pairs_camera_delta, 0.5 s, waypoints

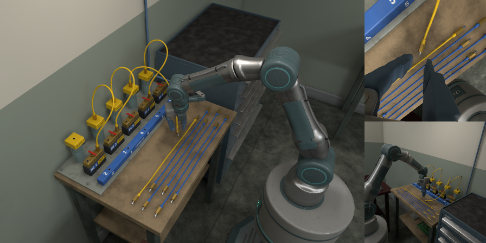R -2 20 1371, 5 59 81, 99 -13 3, 30. Base. Camera 1051, 3 -71 -70

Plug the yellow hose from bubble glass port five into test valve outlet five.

position x=-3 y=-1 z=+32 rotation rx=+1.2 ry=+0.7 rz=+1.5 | base forward=+0 left=+0 turn_left=+0.0
